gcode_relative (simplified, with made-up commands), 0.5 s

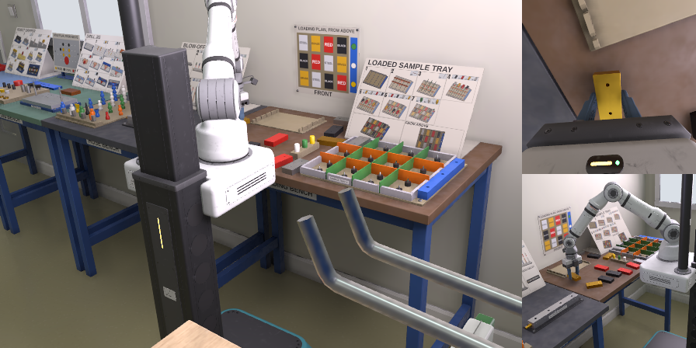R 529 348 36, -1 0 -100, -25 -97 0, 42. Base. Camera -989 -978 673, 71 58 -40, 61 -79 -6

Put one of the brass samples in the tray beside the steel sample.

G91 G1 X1.0 Y-95.5 Z50.1 A0.1 B0.0 C1.9 S31.9
